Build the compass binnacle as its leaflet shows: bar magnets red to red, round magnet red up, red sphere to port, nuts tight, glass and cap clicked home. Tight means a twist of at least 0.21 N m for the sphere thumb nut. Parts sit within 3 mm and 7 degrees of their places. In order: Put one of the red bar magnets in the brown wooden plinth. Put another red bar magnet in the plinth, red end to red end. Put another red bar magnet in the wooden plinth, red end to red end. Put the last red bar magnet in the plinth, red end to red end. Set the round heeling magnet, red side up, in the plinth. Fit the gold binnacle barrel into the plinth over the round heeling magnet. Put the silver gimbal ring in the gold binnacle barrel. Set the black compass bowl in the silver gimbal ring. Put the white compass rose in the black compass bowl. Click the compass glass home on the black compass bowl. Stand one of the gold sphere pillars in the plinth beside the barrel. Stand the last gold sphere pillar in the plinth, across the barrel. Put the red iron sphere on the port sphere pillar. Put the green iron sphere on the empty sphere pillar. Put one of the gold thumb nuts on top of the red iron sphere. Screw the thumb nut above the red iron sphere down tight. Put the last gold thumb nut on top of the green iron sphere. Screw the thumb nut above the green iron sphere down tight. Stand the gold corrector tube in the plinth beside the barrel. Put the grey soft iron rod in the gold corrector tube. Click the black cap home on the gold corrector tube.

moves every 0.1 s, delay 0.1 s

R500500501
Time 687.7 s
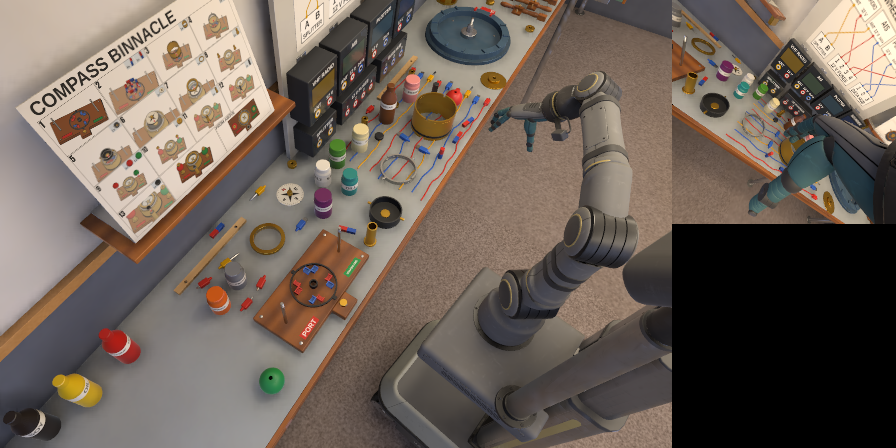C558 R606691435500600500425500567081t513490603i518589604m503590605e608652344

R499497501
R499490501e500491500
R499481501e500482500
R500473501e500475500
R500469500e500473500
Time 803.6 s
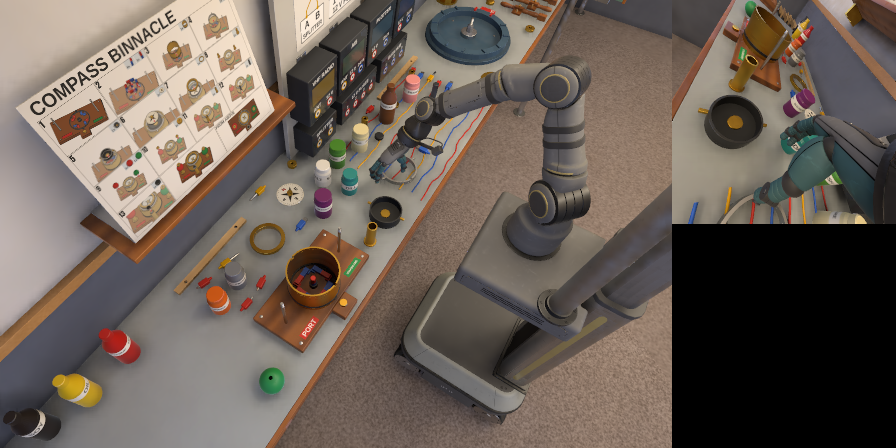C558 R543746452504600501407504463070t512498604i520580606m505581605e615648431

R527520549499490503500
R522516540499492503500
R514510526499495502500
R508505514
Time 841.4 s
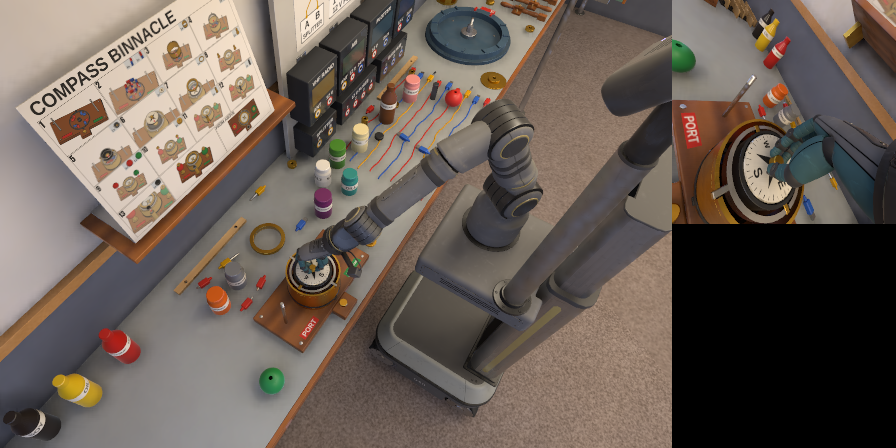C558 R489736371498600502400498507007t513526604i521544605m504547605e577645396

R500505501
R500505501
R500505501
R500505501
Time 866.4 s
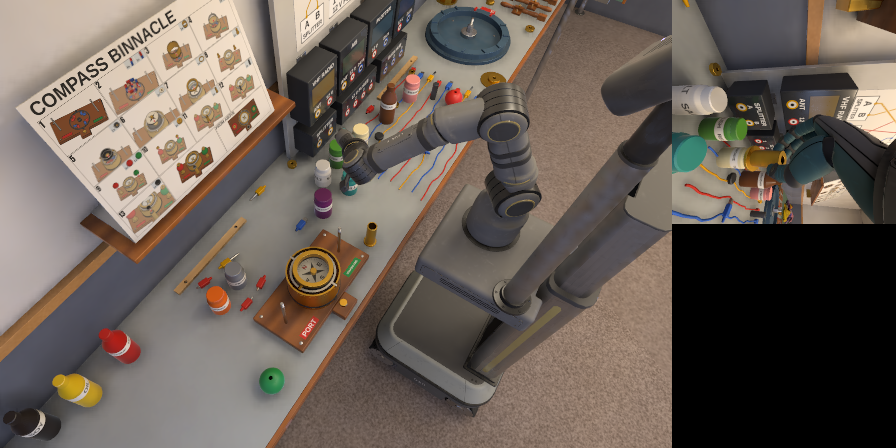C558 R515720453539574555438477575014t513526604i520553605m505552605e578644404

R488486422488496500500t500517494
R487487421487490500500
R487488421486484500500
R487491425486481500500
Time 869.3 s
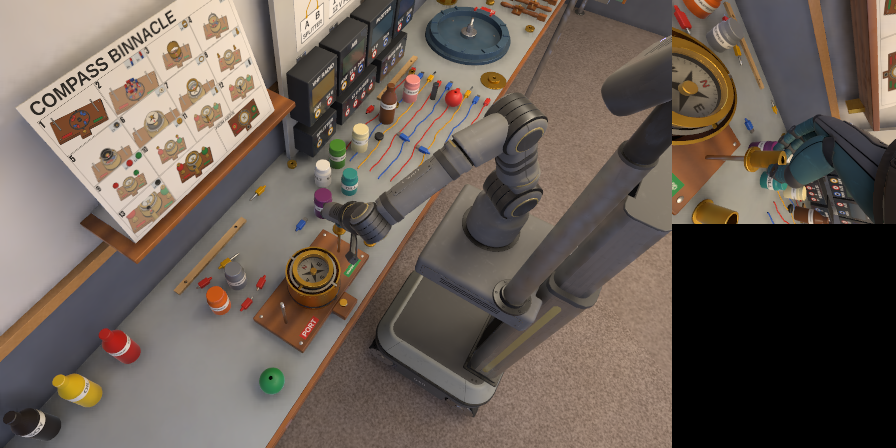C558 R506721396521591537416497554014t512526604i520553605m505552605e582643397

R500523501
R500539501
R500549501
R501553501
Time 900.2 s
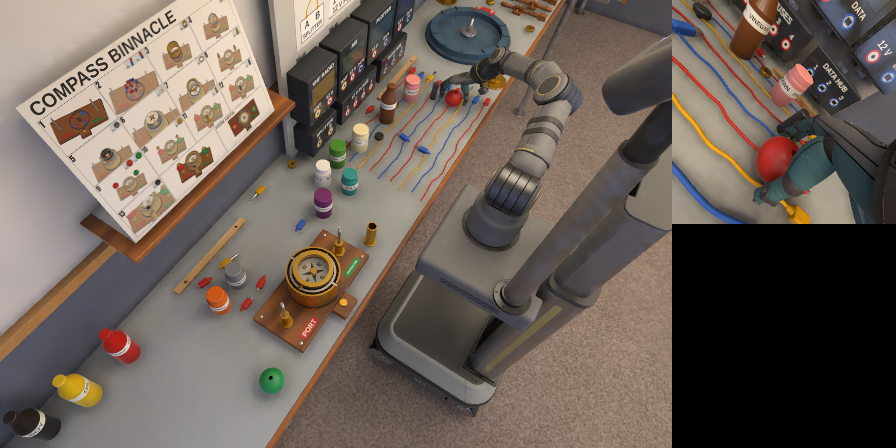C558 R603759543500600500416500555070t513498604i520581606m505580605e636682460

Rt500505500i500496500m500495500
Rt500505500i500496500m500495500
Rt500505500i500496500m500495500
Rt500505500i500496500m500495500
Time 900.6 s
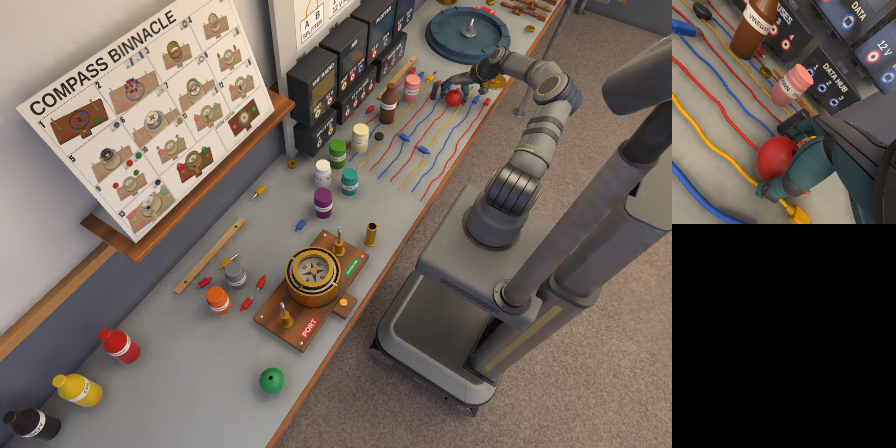C558 R603759543500600500416500555057t513505605i520575605m505574605e636682460

Rt500504500i500496500m500495500
Rt500499500i500496500m500498500
Ri500496500m501500500
Ri500495500
Ri500499500
Rt501512500i500496500m500494499
Rt501523498i499490499m499488498
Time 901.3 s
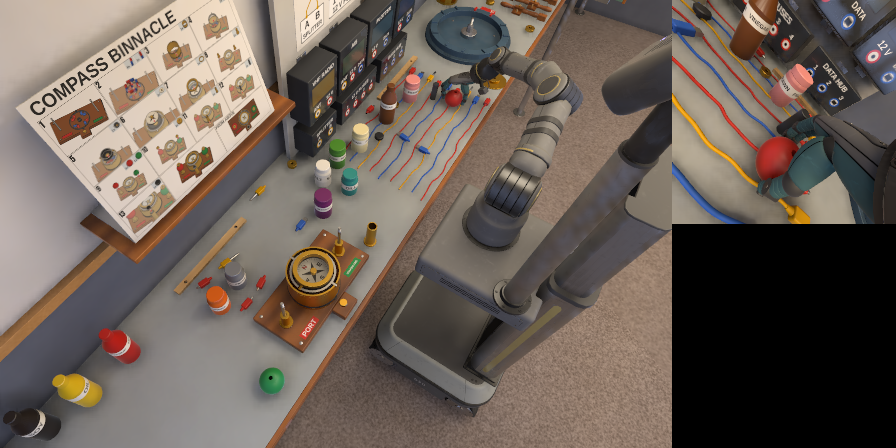C558 R603759543500600500416500555052t513505604i520569606m506571606e636682460

Rt502532494i499485498m499484496
hold
Rt502530493i499483497m500484496
R499492500
R498480499
R494467495501499501500
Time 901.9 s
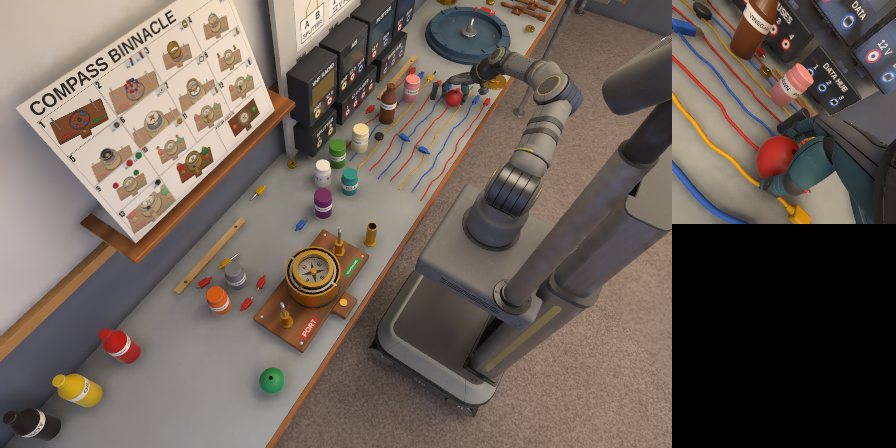C558 R603759543500600499416500555047t512509605i521568605m505569605e636682460

R488457488501497502500e504475486
R478455478501495503500
R467462467501492505500
R456472457501490507500
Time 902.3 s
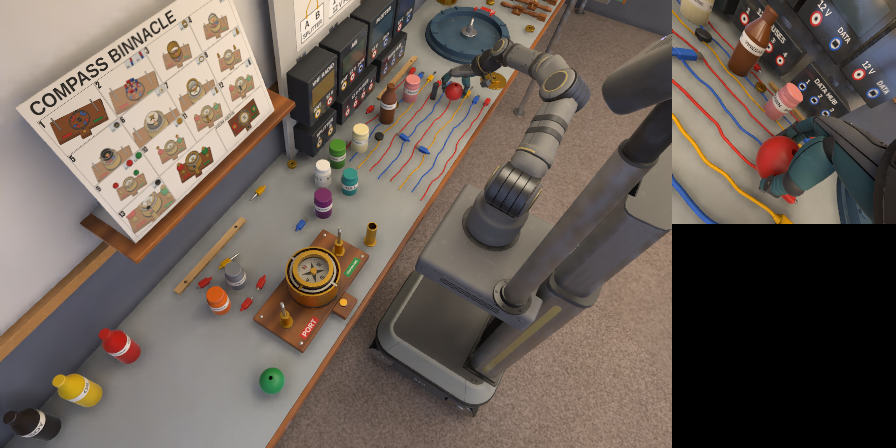C558 R600748540498600500415498552047t512509605i521568605m505569605e636675456

R448484449501488508500
R444492445501487508500
R442497443500487508500
R442499442500487508500
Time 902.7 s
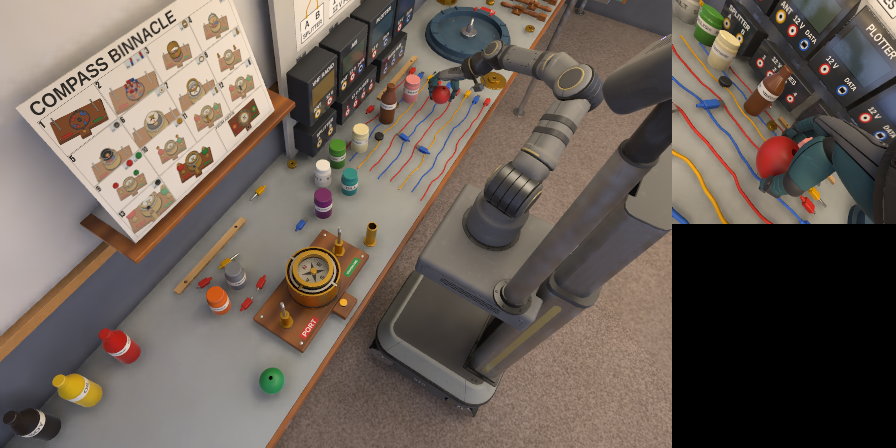C558 R584742525490600501410491542047t512509605i521568605m506569605e639667449

R441499442499487508500
R441497442499487506500
R441495442498488505500
R442493442498488502500t504530493i497484497
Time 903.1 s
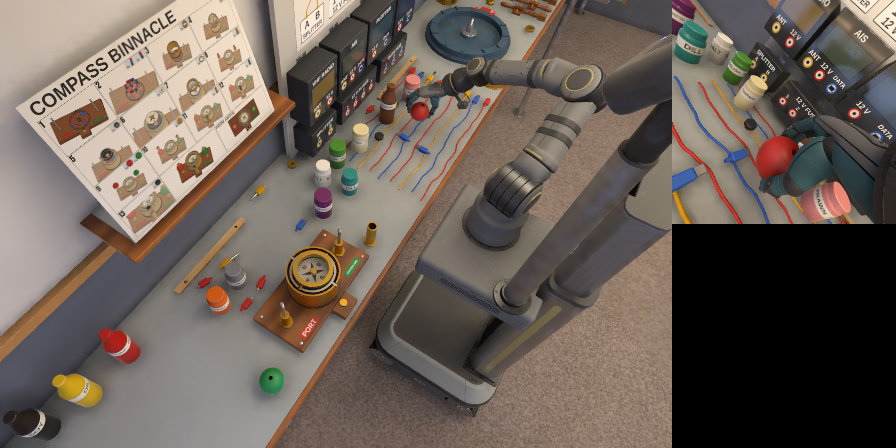C558 R565742506482598499406483529047t512509605i521568605m506569605e640665446

R442491442497489500500
R442488442497489498500
R442486442497490496500
R442485441497490494500
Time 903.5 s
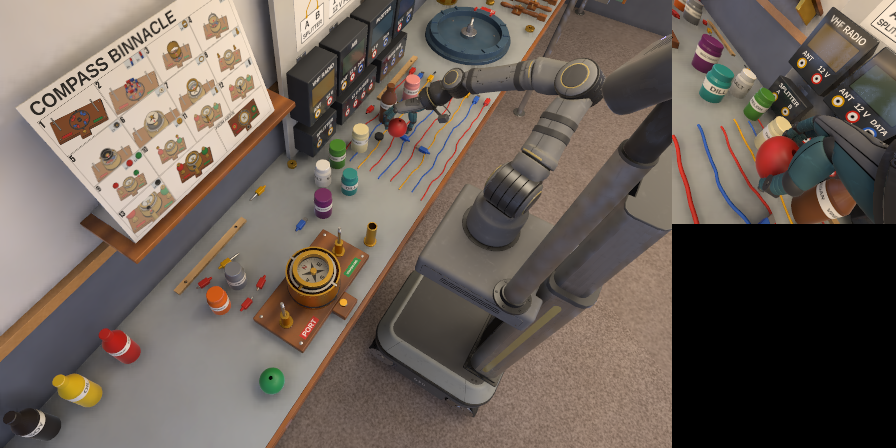C558 R547740487482598494403483517047t514509605i519568605m505569605e634660446

R442485441497490493500
R443485441497490493500
R443484442497491493500t501531493
R443483442498491493500
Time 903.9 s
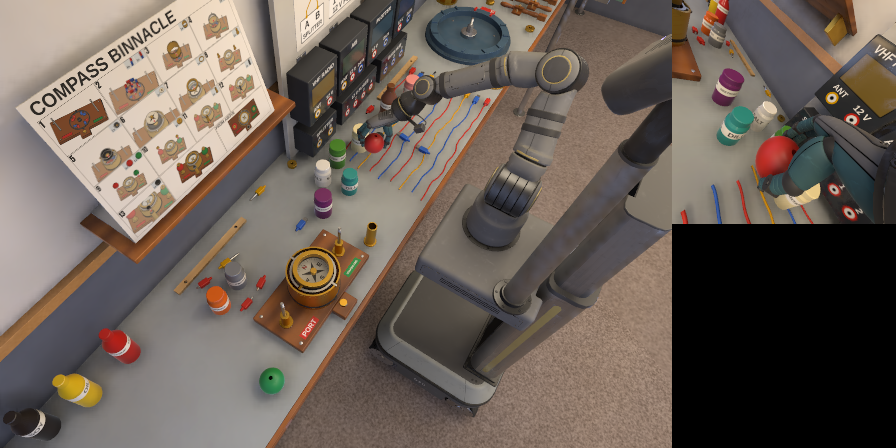C558 R528736468490599490401491506047t514509605i519568605m505569605e619652444

R442483442498491493500
R443483441498491493500
R444483440499492493500
R447483437499494494500
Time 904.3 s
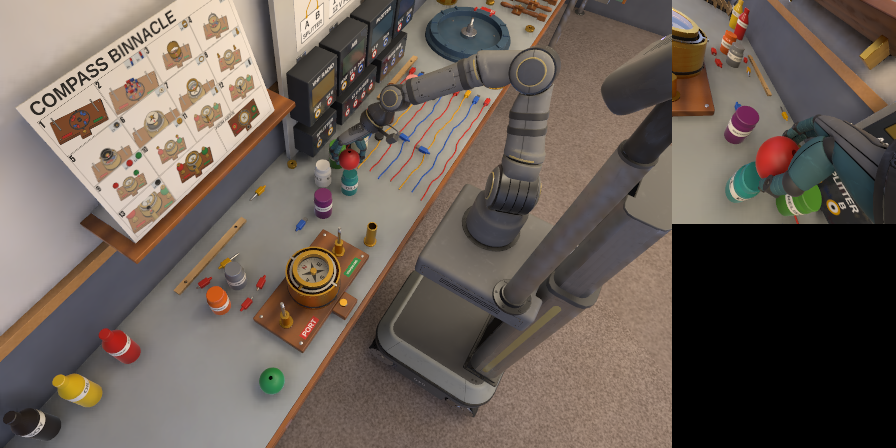C558 R510732449500599487400500496047t513509605i519568605m505569605e601647440

R451483434500498496500
R457483431501502497500
R463482428502506498500
R469482425503510500500
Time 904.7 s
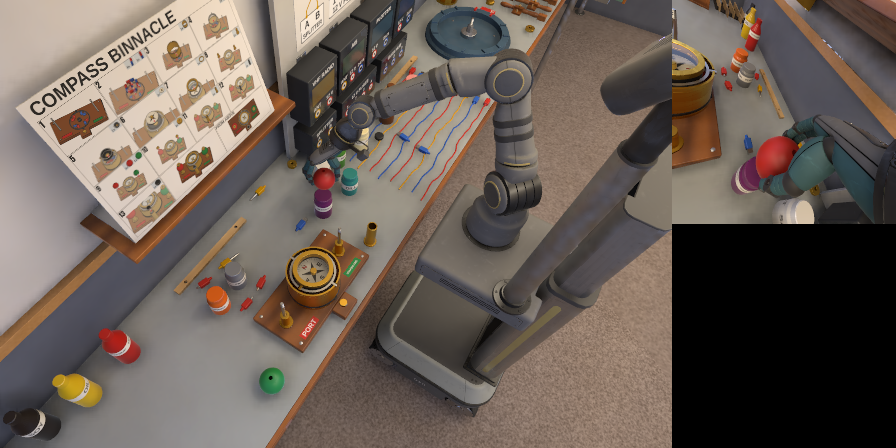C558 R494727428507599486400506492047t513509605i519568605m505569605e587646432

R475482422503514501500t501530493i499484497
R479482420504517503500
R482482419504519503500
R483482419504520503500
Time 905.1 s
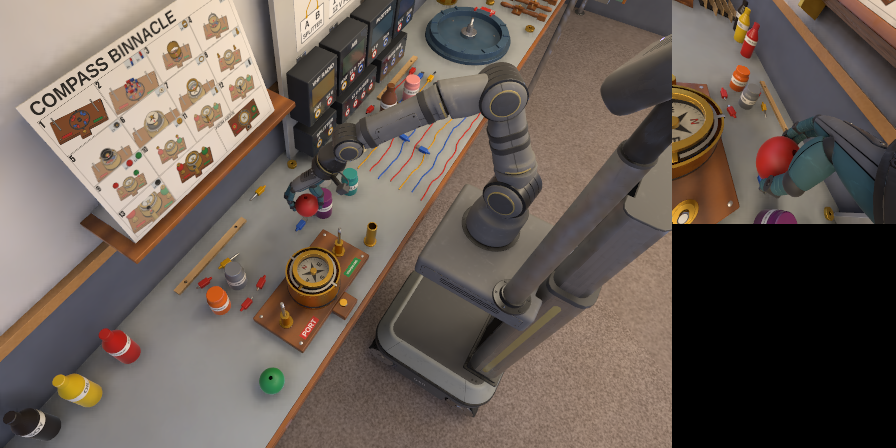C558 R485723404507599489400507506047t512509604i520568605m505569605e580644417

R484483420505521503500
R484484420505521503500
R484484420505521502500
R485488422505521502500
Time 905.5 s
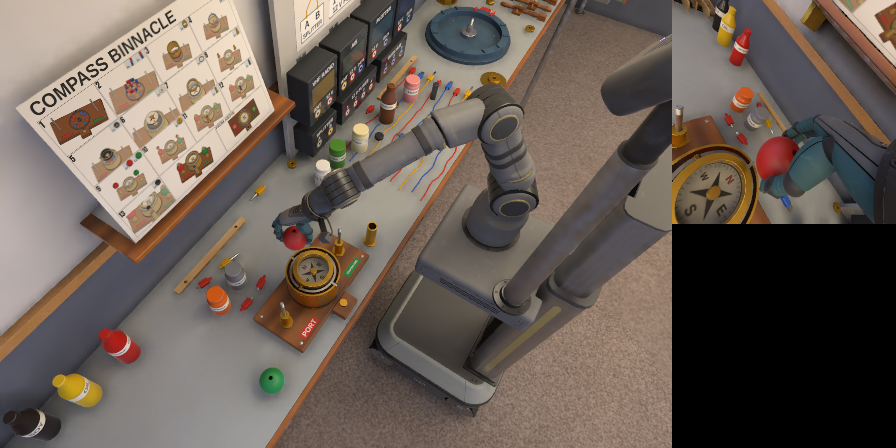C558 R479718378503600493404504528047t511509604i520568605m505569605e573646404

R486493427505519502500
R489503439504516501500
R492513455503512501500
R496516472501508501500
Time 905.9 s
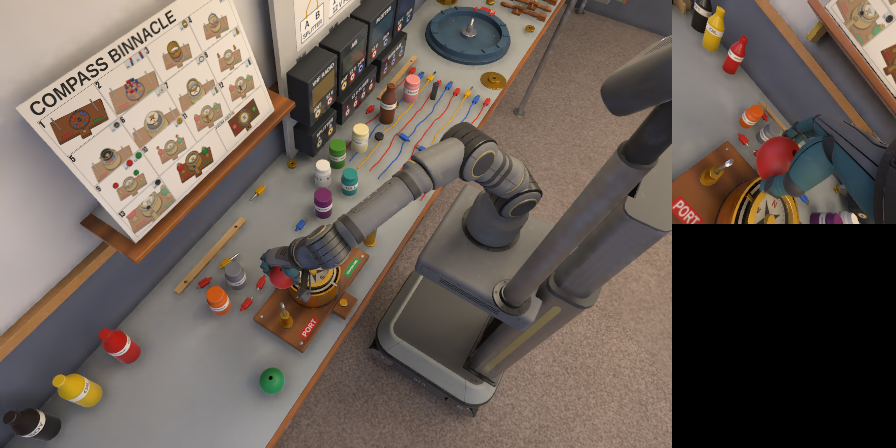C558 R474716354500600499413501549047t511509604i520568605m505569605e562656389

R498511486
hold
hold
hold
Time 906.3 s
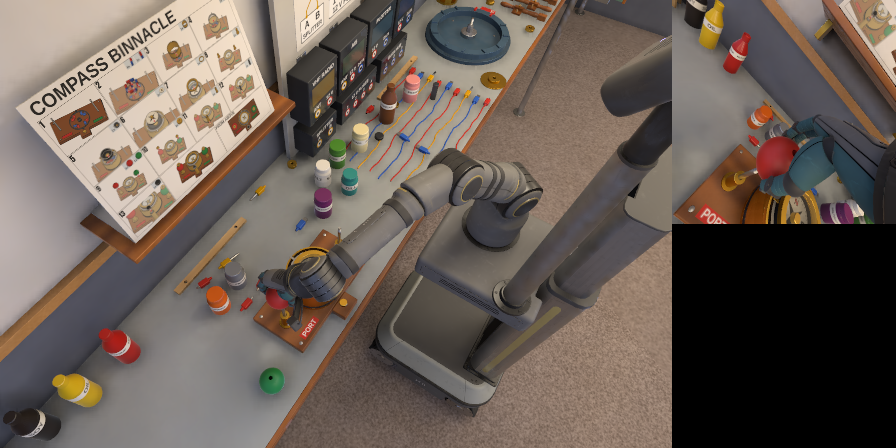C558 R473721347500600500416500555047t511509604i520568605m505569605e558663383

hold
Rt504530493
hold
R502497502
hold
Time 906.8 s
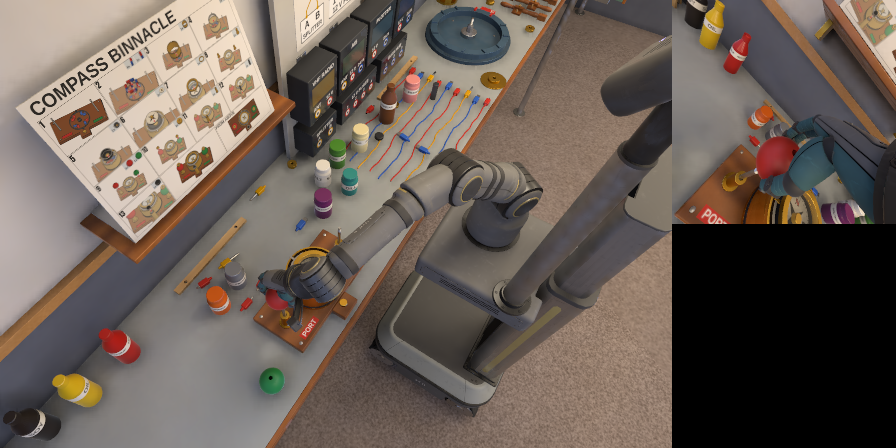C558 R473721346500600500416500555047t512509604i520568605m505569605e558663383

hold
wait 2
R501498501
R501500501
R502502501
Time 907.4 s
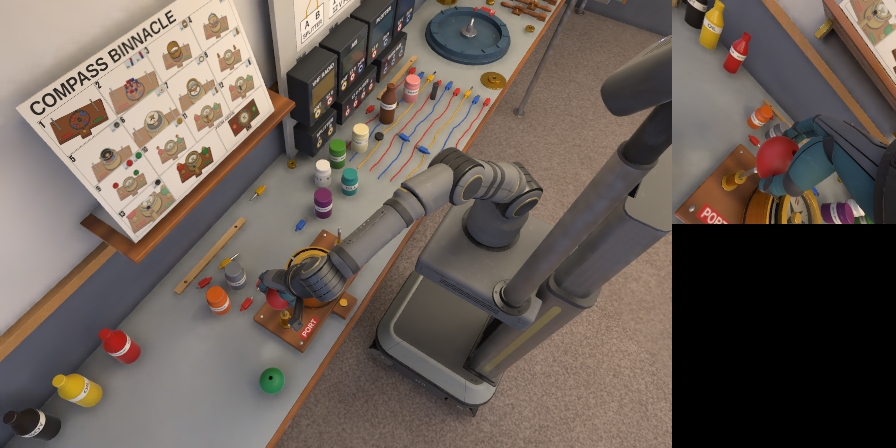C558 R473721347500600500416500555047t513509604i520568605m505569605e559663383

R502503501
R501503501
R501503501
R501503502
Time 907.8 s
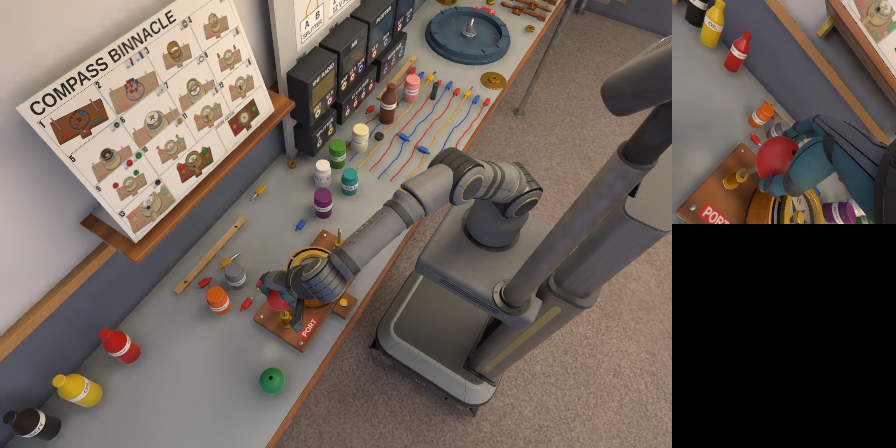C558 R474723347500600500416500555047t513509604i520568605m505569605e559663383

R501503502
R501502502
R500502501
R500502501
